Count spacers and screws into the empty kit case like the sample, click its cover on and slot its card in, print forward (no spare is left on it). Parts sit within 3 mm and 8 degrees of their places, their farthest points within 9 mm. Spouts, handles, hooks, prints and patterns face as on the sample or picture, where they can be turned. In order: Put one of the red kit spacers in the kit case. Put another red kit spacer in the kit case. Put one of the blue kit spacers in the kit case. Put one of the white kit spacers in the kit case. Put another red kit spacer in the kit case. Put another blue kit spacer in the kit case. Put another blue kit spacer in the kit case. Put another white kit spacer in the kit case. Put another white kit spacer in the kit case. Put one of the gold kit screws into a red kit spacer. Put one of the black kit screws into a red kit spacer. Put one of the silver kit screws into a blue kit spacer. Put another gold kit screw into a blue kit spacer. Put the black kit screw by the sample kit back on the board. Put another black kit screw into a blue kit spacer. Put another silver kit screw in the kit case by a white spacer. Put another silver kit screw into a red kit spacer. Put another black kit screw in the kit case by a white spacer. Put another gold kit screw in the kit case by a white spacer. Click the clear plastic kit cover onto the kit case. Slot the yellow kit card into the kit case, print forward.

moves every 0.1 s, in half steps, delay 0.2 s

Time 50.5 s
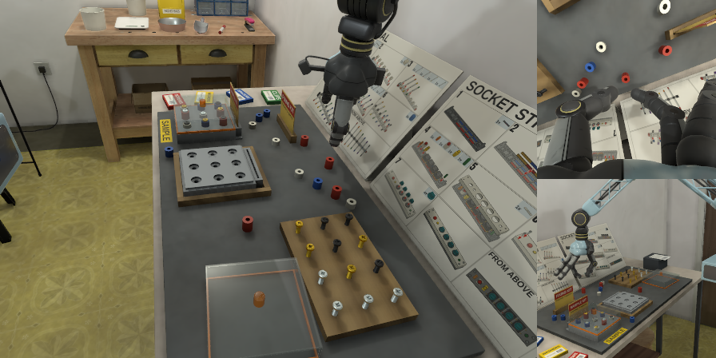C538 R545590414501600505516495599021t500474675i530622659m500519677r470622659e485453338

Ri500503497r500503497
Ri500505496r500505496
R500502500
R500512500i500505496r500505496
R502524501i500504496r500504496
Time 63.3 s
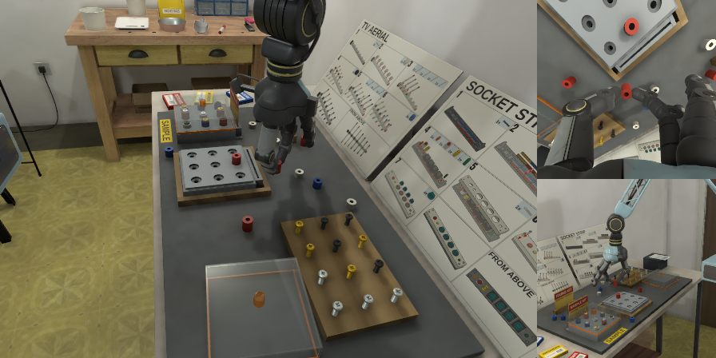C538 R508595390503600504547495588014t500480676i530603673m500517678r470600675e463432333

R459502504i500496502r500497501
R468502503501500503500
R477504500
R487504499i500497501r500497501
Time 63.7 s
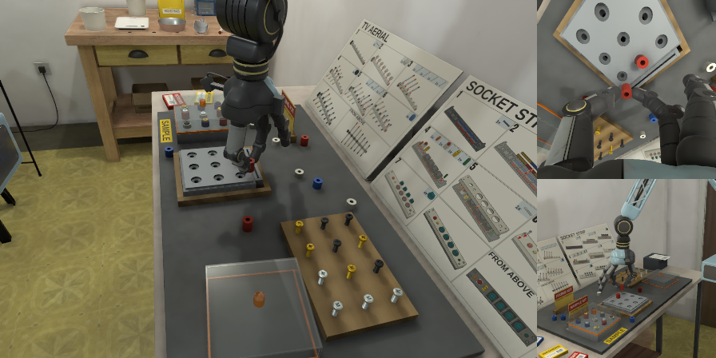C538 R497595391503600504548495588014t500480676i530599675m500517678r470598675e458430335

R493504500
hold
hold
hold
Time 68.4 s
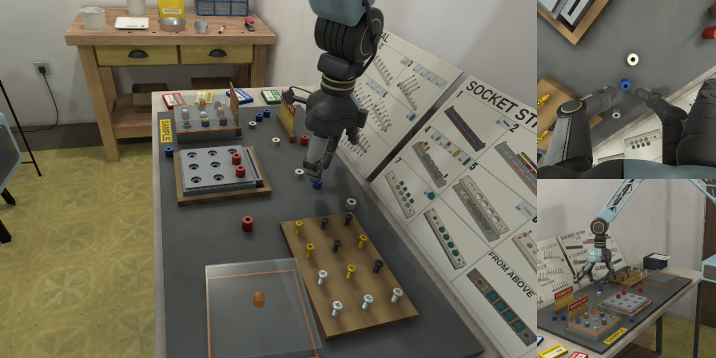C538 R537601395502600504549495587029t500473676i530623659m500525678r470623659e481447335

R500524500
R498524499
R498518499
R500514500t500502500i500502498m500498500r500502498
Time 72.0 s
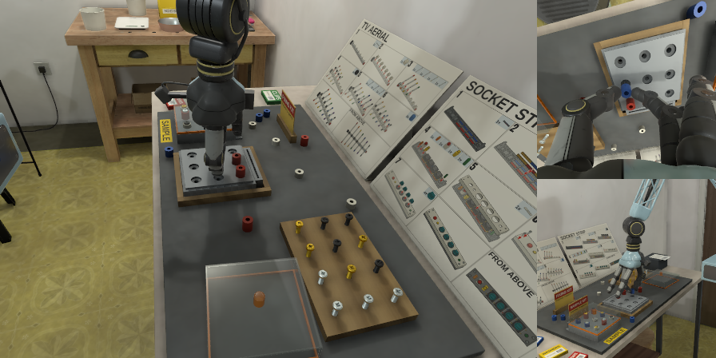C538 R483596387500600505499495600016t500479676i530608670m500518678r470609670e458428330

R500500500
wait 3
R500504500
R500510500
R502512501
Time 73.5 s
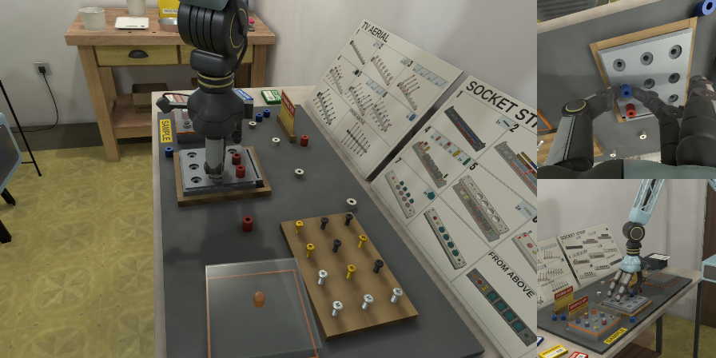C538 R483601388500600505499495600018t500478676i530608670m500520678r470608670e461430333

Rt500496500m500503500
Rt500496500m500504500
Ri500504497r500504497
Rt500499500i500509493r500507495
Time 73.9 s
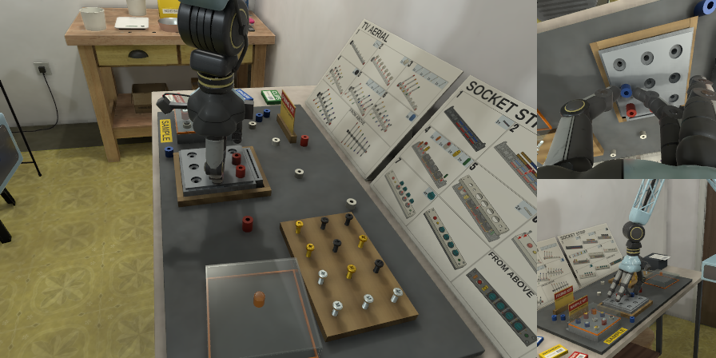C538 R483601387500600505499495600022t500476676i530608670m500521678r470608670e460430333

Ri500509493r500510492
Ri500511491r500508494
Ri500509492
R500498500t500499500i500507494m500501500r500505496
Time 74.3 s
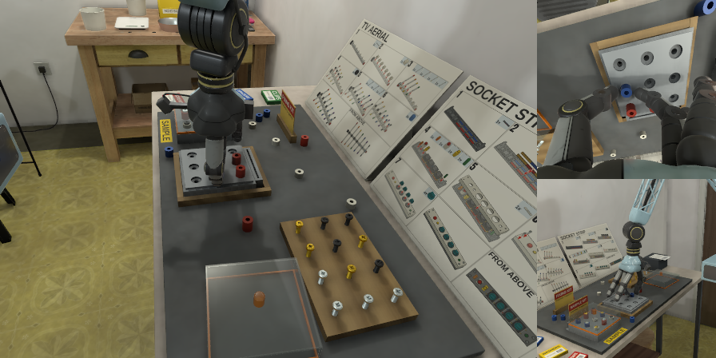C538 R483601387500600505499495600026t500474676i530616664m500524678r470614666e460430333

R500486500r500505496
R505472499500498500500r500505496
R535466495500490500500r500505496
R568470493500482500500r500505495
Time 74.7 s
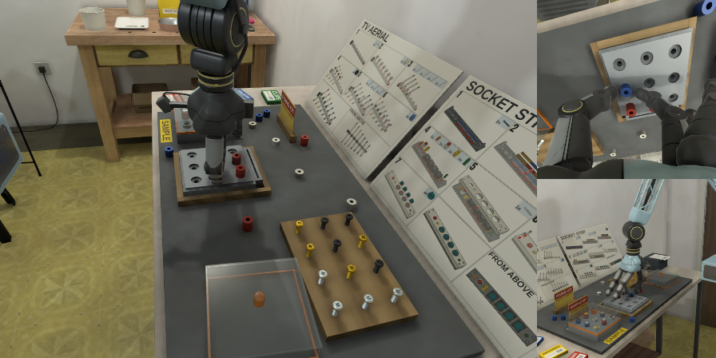C538 R483599388500600505498495600028t500474676i530624657m500524678r470619662e459429331

R594478489499476502500
R604486488499470502500
R608494488502468501500
R610498489503470499500
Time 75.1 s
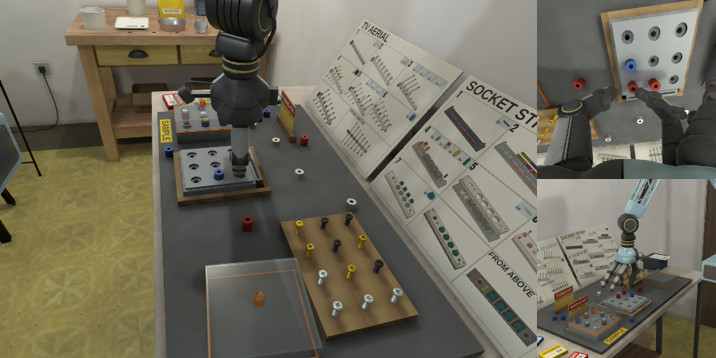C538 R499593386499600504483496599028t500473676i530624657m500525679r470624657e469431321

R608500488501470498500
R607502490500468500500
R607506490500470500500
R604510488501472498500
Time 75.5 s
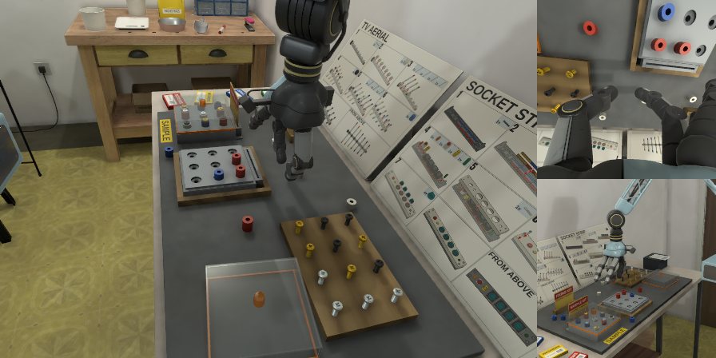C538 R523592384498600504460495592028t500473676i530624657m500525679r470625657e483440313

R588514491501474498500
R577518491501478498500
R560524493501482498500
R541524496499488497500
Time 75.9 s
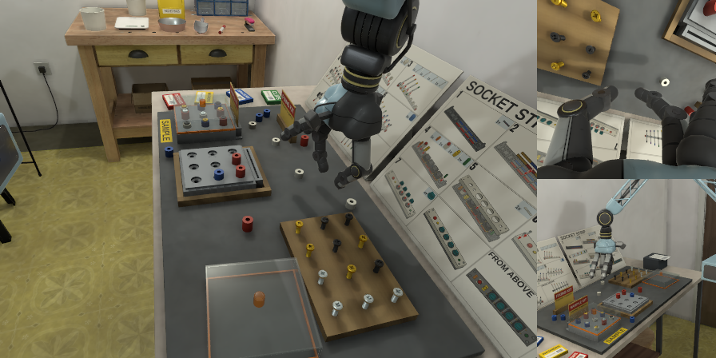C538 R544595381496600504442495581028t500473676i530624657m500525679r470625657e494451309

R524524498499492497500
R512522500
R505516499
R503508499
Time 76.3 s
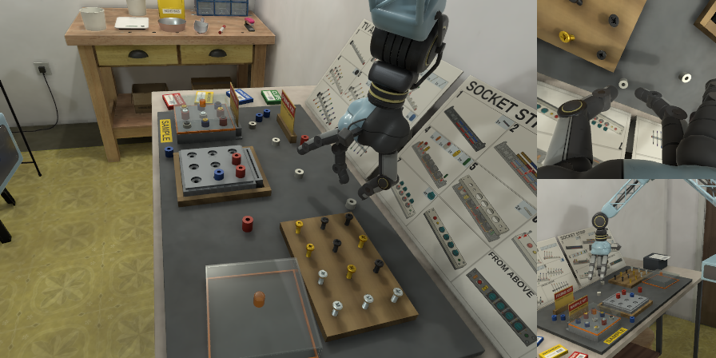C538 R552600381497600503435495575028t500473676i530624657m500525679r470625657e499457309

R500504500
hold
hold
hold
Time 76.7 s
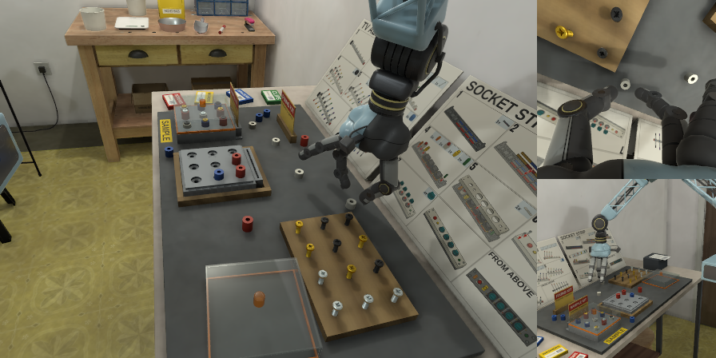C538 R553602381497600504435495576028t500473676i530624657m500525679r470625657e500458309

R500508500
R500516500
R500522500
R500522500
R500520500
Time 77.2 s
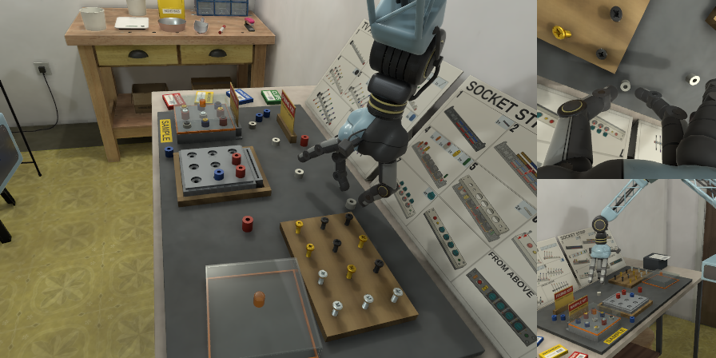C538 R553604381497600504435495576028t500473676i530624657m500525679r470625657e501459310

R500516500t500503500m500497500
R500510500t500506500m500494500
R500506500
Rt500506500m500494500
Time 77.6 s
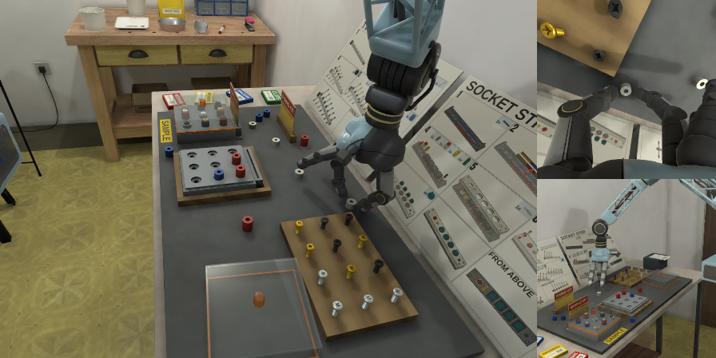C538 R553608381497600504435495576026t500474676i530624657m500523679r470625657e502462311

Rt500506500m500494500
Rt500502499m500497499
Rt500504498i500497503m500493497r500497503
Rt500505497i500493506m500490495r500493506
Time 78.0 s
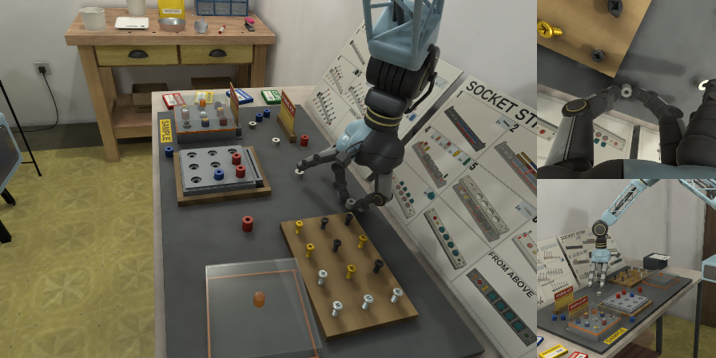C538 R553609381497600504435495576016t500480677i530624657m500519679r470625657e502462311

Ri500493506r500493506
Rt500507498i500492506m500490497r500492506
Ri500492506m500491497r500492506
R498498499i500492506r500492506
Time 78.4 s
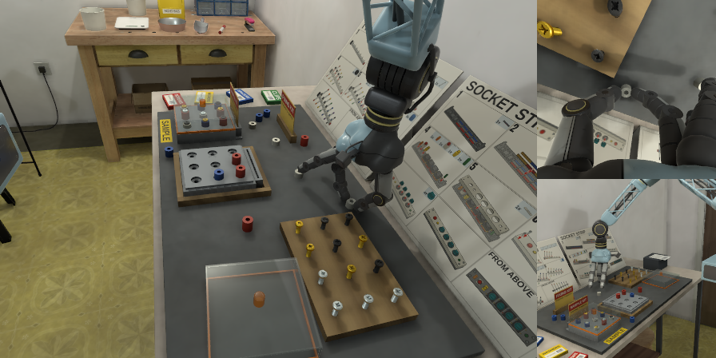C538 R553609381497600504435495576015t500479676i530618662m500517678r470619662e502462311

R498486499i500492505r500492505
R497472501i500492505r500492505
R486452501500496500500i500492505r500492505
R468440500500492500500i500492505r500492505
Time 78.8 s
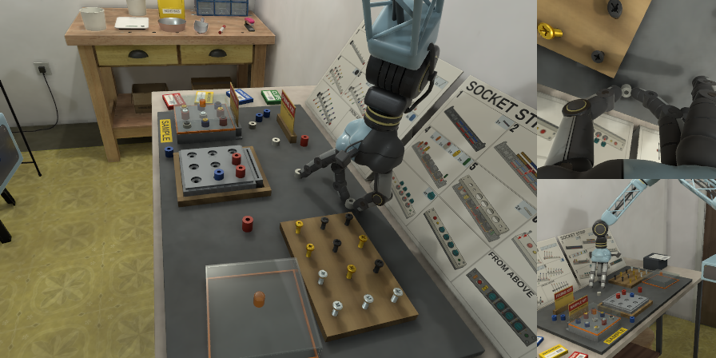C538 R553607381497600504435495576014t500480676i530608669m500518678r470609669e501460310

R442440501500490500500i500493504r500492504
R419452504500490500500
R407468505499488502500i500498500r500495502
R400480505499488502500i500499500r500496502
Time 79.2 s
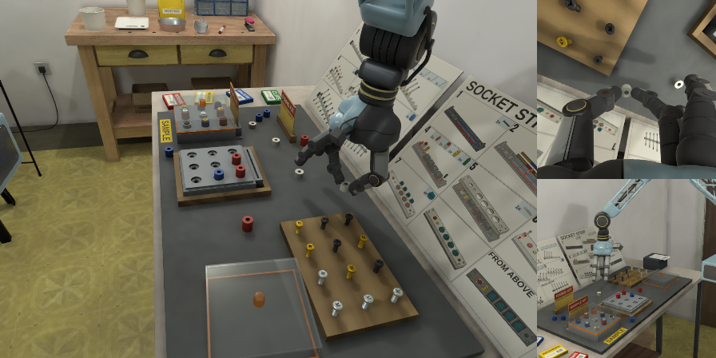C538 R543595381497600504430495572014t500480676i530600675m500518678r470599674e492448308

R399490504499488502500i500498500
R398494506499488502500i500497501
R398498506501488503500
R399500504501488503500
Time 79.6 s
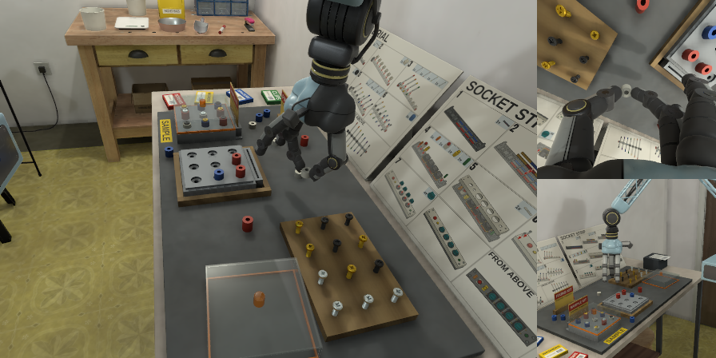C538 R521591382497600503424496565014t500480676i530597675m500518678r470595676e482439309

R399500504499486502500
R399500507500488500500
R403504504500488500500
R408506503499488502500
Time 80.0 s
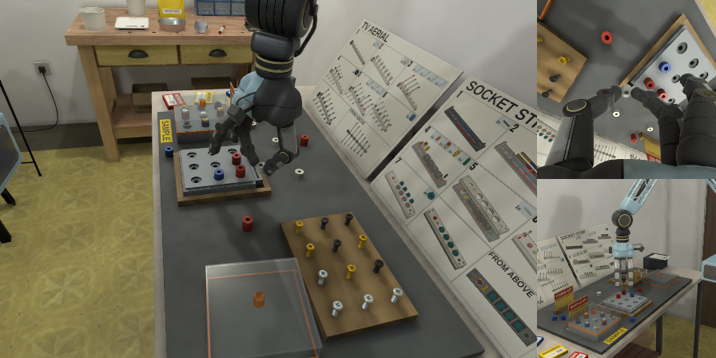C538 R499591383497600503418496557014t500480676i530595676m500518678r470594676e474432312

R422508504499490502500
R434510503501492503500
R448512502
R462516501500496500500
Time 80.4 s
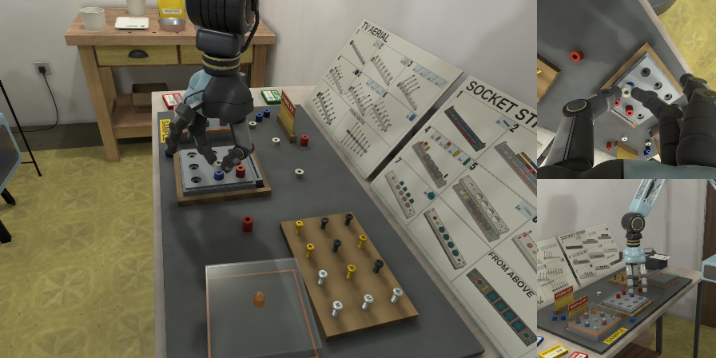C538 R480593384497600502414496551014t500480676i530595676m500518678r470594676e468429317

R474516501
R481514501
R491512499
R498508499
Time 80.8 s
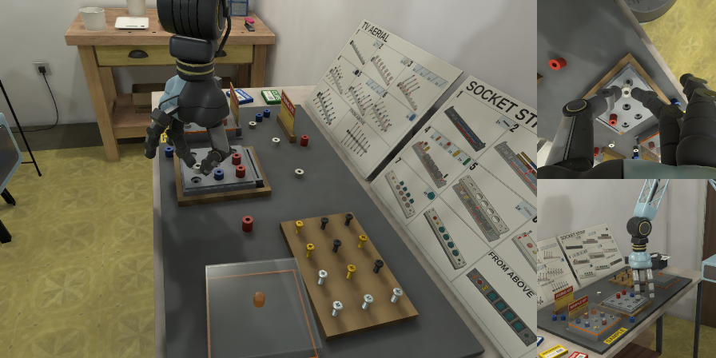C538 R472596384496600502413496549014t500480676i530595676m500518678r470594676e466429321

R500504500
hold
hold
hold
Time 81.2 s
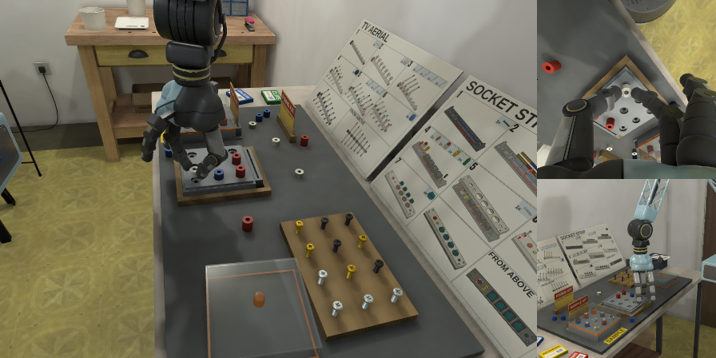C538 R472598384496600502413496549014t500480676i530595676m500518678r470594676e467430322

hold
R502504501
R504510500
R503512499
R500510500
R500508500
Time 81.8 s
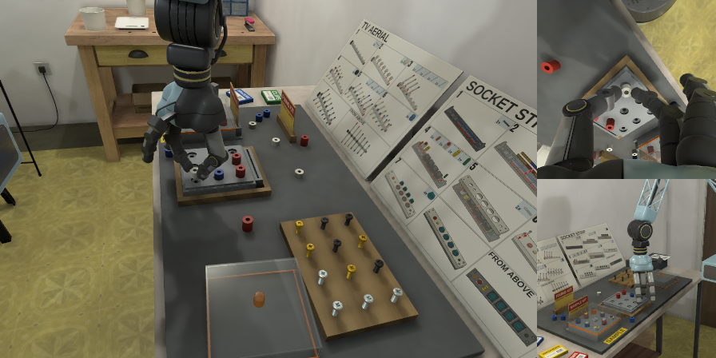C538 R472599384496600502413496549014t500480676i530595676m500518678r470594676e468431323

R500508500t500505498m500493498
R500506500t500502499m500498499
Rt500499500m500501500
R500502500
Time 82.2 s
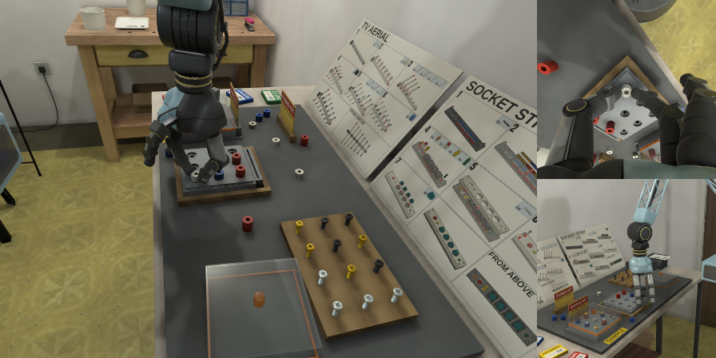C538 R472601384496600502413495549015t500480676i530595676m500518678r470594676e468432324

Rt500499500
Rt500498500m500500499
Rt500496500m500502499
Rt500493500i500510495m500505499r500510495
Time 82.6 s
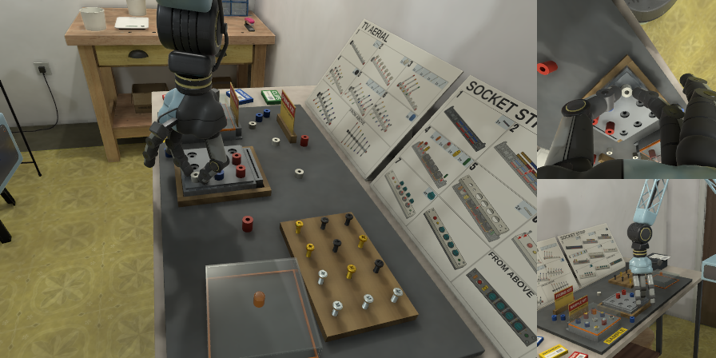C538 R472601384496600502413496549017t500479676i530595676m500520679r470594676e468432325

Rt500493501i500519489m500504500r500519490
Rt500493501i500520488r500523486
Ri500518488m500500501
Rt500495501i500512491r500510492
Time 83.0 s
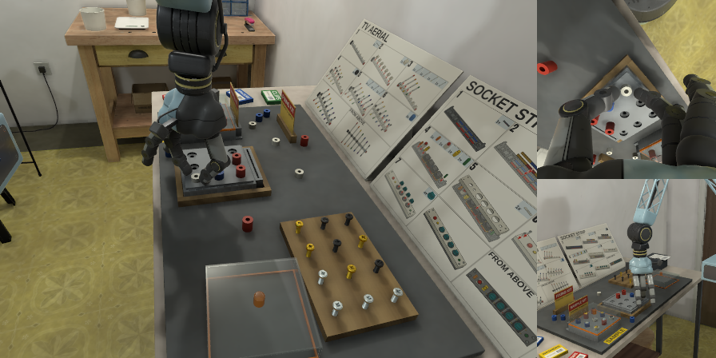C538 R472601384496600502413496549025t500475675i530608669m500524678r470608670e468432325

Ri500508494r500508493
R501498498t500495501i500504496m500501500
R501488498i500502498
R503478495500498500500t500499500
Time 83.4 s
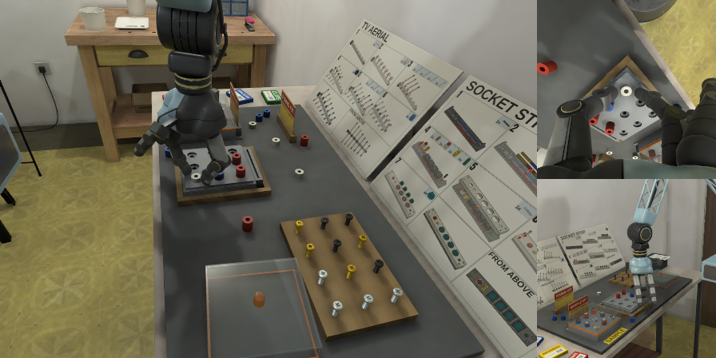C538 R472601384496600502413496548028t500473676i530623658m500524679r470622659e468432324

R520474481500488500500t500502500i500505496r500501499
R541478464502478501500i500505496
R558486450501472503500t500503500
R563494446499468502500i500502498
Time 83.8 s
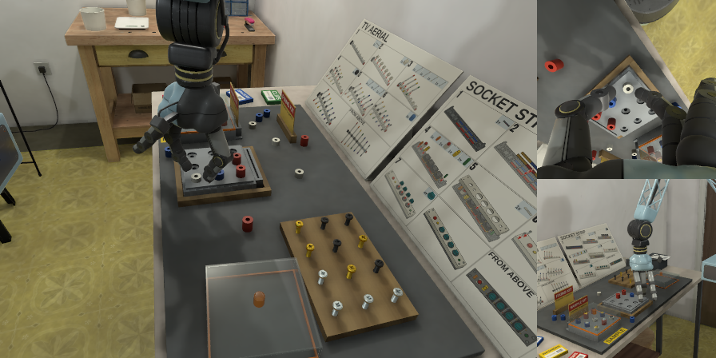C538 R475597382496600502410496543031t500471676i530622660m500525678r470624657e469430316

R561500445500466500500
R558502448501466498500
R552504454500472500500
R544508463498478499500
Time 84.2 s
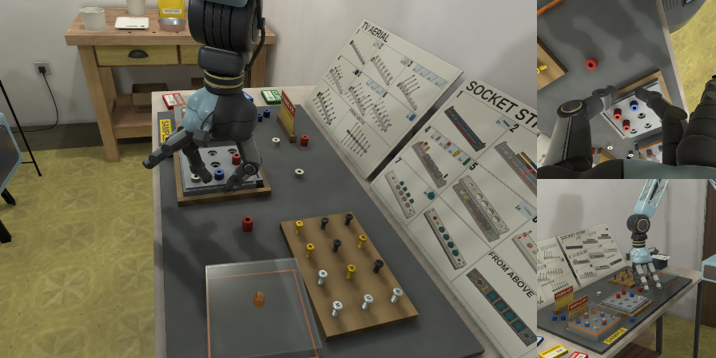C538 R489596370495600501402495519029t500473676i530624657m500525678r470625657e476432302

R535512472498482499500
R524512479500484500500
R516514484501490498500
R512516491501494498500
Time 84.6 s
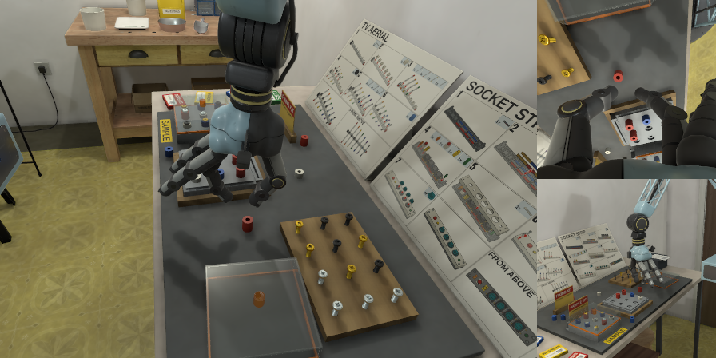C538 R498597362495600500400495503029t500473676i530625657m500525678r470625657e481436295

R505512496
R502508497
R501504498
hold
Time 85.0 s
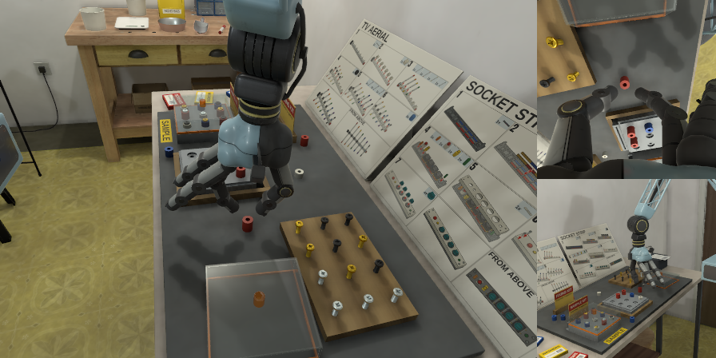C538 R500600360495600501400495498029t500473676i530625657m500525678r470625657e483437295

hold
hold
R500508500
R501518498
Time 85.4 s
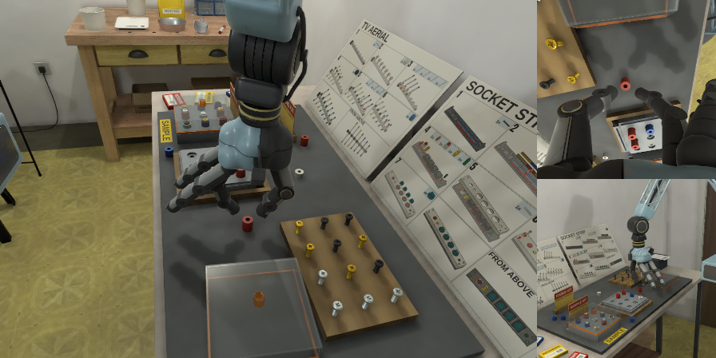C538 R500601360495600501400495498029t500473676i530625657m500525678r470625657e483437295

R501522498
R500522500
R500520500
R500516500t500502500m500497500
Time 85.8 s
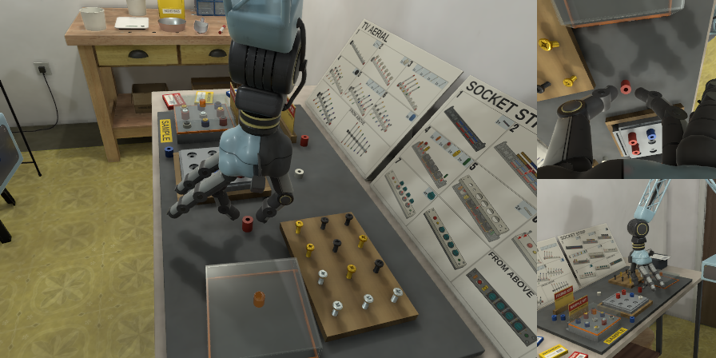C538 R500605360495600501400495498029t500473676i530625657m500525678r470625657e486440297

R500510500t500506500m500494500
hold
R500502500t500506500m500494500
Rt500506500m500494500
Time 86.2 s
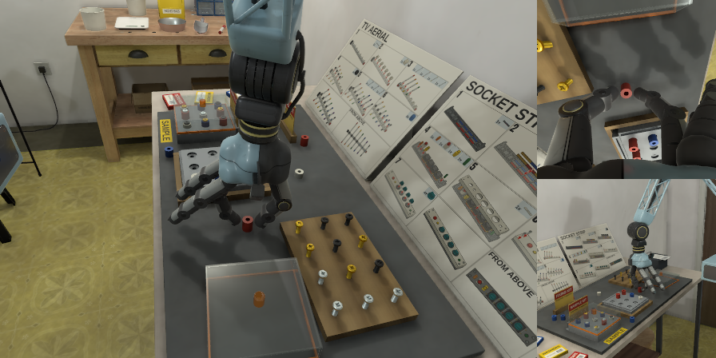C538 R500608360495600501400495498020t500477676i530625657m500520679r470625657e487441299

Rt500506500m500494500
Rt500502499i500499501m500495498r500499501
Rt500504498i500495505m500491496r500495505
Rt500505497i500493506m500490495r500493506
Rt500508497i500493506m500489496r500493506
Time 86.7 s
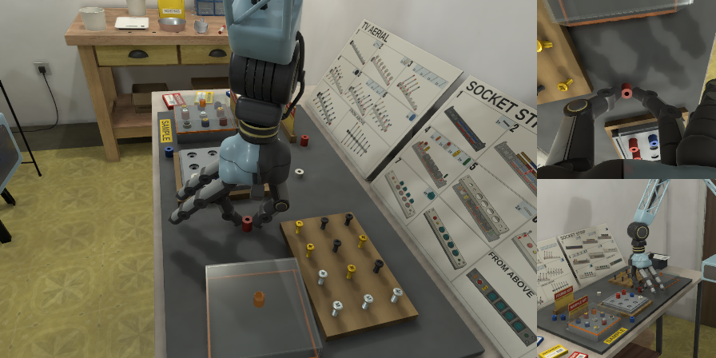C538 R500608360495600501400495498015t500480677i530624657m500518679r470624657e487441299

Ri500490507r500492506
R500498500t500507498i500493505r500492506
R500488500i500495504r500492506
R497474501r500492505
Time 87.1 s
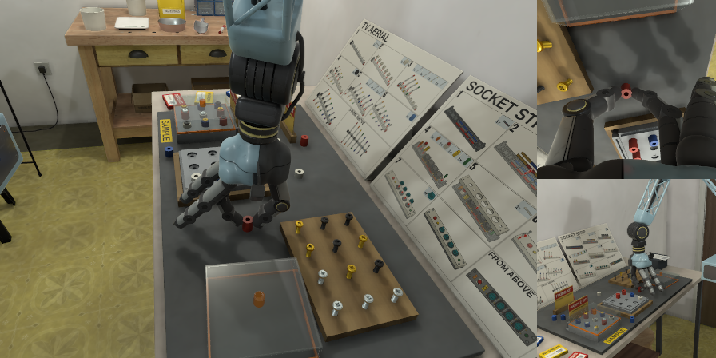C538 R500608360495600501400495498014t500480676i530611668m500517678r470616665e487441299

R490456510500498500500i500501499r500492505
R479442525
R462446543499496502500i500499501r500493504
R446458559499494502500i500496502
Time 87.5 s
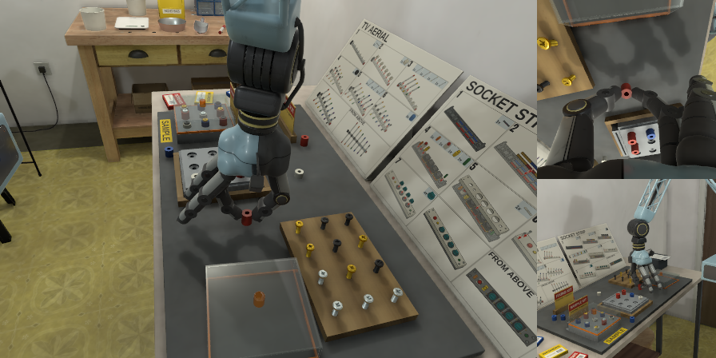C538 R499601362496600501400496498014t500480676i530608670m500517678r470606671e482436297

R439476571500494500500
R435488573500496500500i500498501r500497501
R437496570500496500500i500497502r500497501
R442502566500496500500i500496502r500497501
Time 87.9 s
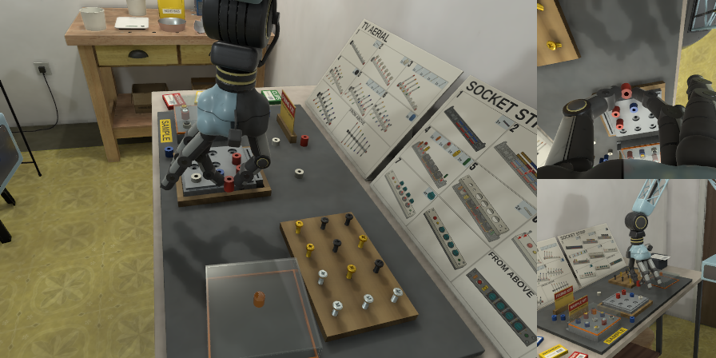C538 R487593375496600500400496494014t500480676i530604672m500517678r470600674e476433306

R448504558500496500500i500497501r500496501
R459506548
R467506537502498501500i500498501
R474508529i500496502
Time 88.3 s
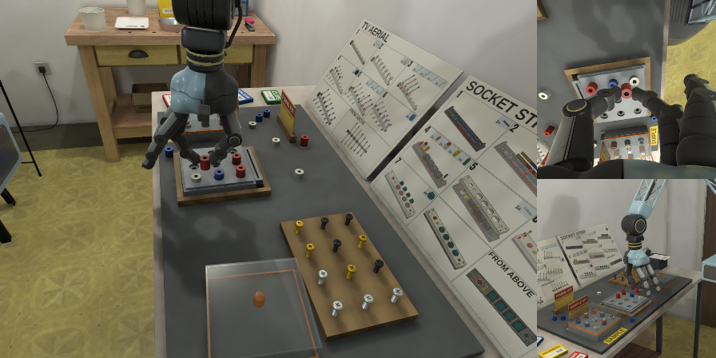C538 R474593389496600499400496491014t500480676i530600674m500517678r470595676e474434317

R482510520
R488510514
R493508508
R496506502500498500500i500498501
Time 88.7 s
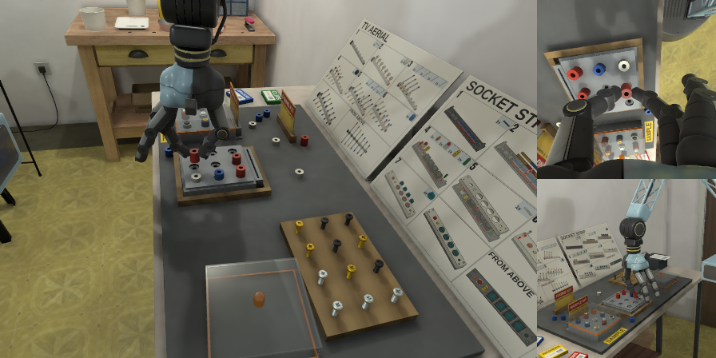C538 R469595394496600500401496491014t500480676i530597676m500517678r470594676e474436322

R500504500
hold
hold
hold
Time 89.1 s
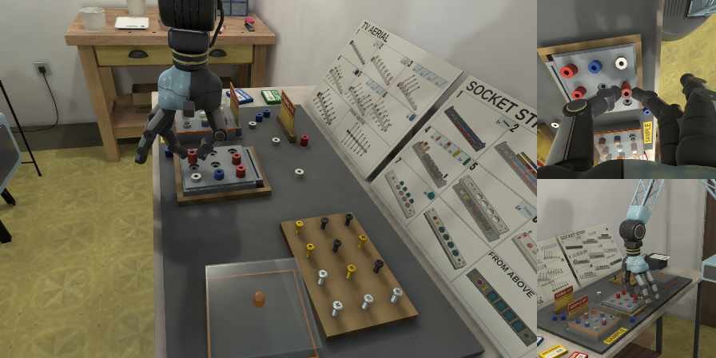C538 R469596395496600500401496490014t500480676i530596676m500517678r470594676e475437323

hold
R500506500
R500510500
R500512500
R500512500
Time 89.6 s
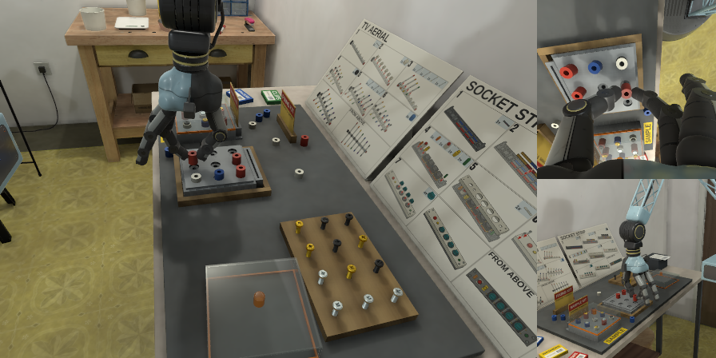C538 R469598395496600500401496490014t500480676i530595676m500517678r470594676e475437324

R500510500
R500508500t500505498m500492497
R500506500t500502499m500497499
R500506500t500499500m500501500
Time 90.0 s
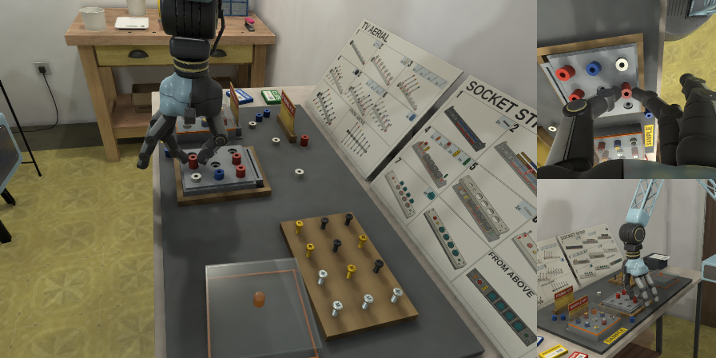C538 R469600395496600500401496490014t500480676i530595676m500517678r470594676e476438325

hold
Rt500499500m500501500
Rt500499500
Rt500497500i500502499m500503500r500502499
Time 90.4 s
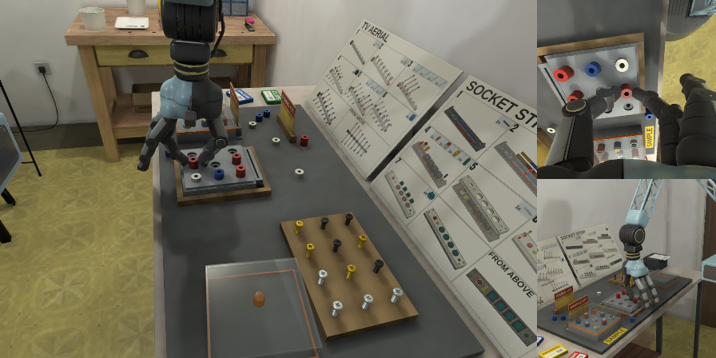C538 R469601395496600500401496490017t500479676i530595676m500519679r470594676e476439326

Rt500495500i500511494m500505500r500511495
Ri500517490r500520489
Rt500498500i500516490
Ri500516489m500501499r500515490
